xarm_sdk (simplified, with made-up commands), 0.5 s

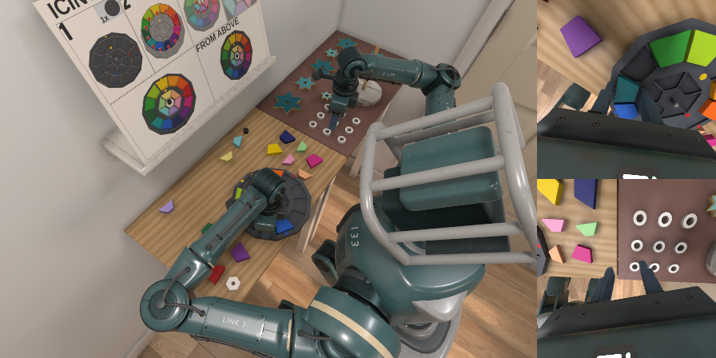R 354 -321 97, 1 1 -100, 28 -96 0, 43. L 327 63 30, 0 0 -100, 48 -88 0, 43. Base. Camera 123 359 819, 31 -45 -84, -80 -59 2
right.set_servo_cartesian([353.7, -320.8, 97.1, -179.7, -0.5, 16.4])
right.set_gripper_position(335)
left.set_servo_cartesian([326.8, 62.9, 30.3, 179.7, 0.1, 28.6])
left.set_gripper_position(335)
base.move(0.0, 0.0, 0.0)

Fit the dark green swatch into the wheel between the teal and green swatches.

left.set_servo_cartesian([368.9, 97.3, 49.5, 179.7, 0.1, 49.9])
left.set_gripper_position(400)
